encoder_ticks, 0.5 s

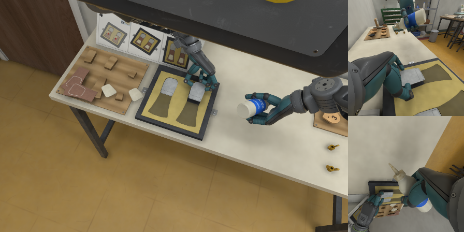R joints -22 45 -34 96 82 -47 113, 190 -151 135, 19 95 -24, -46 -13 -88, 12, tips 16 32 123, 21 59 124, 4 60 123, -13 64 121. L joints 16 6 -52 43 76 -61 -74, 245 16 34, -52 0 -86, -3 100 1, 27, tips 16 -18 107, 16 -77 108, 6 -44 69, -10 -42 61. Torso joints 665. Base. Camera -280 -44 793, 45 12 -88, 35 -93 5
1792,2555,1658,3138,2986,1513,3335,12,16,32,123,21,59,124,4,60,123,-13,64,121,2226,2118,1460,2532,2916,1349,1203,27,16,-18,107,16,-77,108,6,-44,69,-10,-42,61,665,0,0,2048

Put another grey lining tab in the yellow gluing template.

1793,2556,1658,3138,2985,1513,3336,0,17,43,120,21,52,122,4,60,123,-13,62,121,2263,2061,1484,2379,2946,1351,1112,24,16,-19,107,16,-73,107,6,-44,69,-10,-42,60,665,0,0,2048
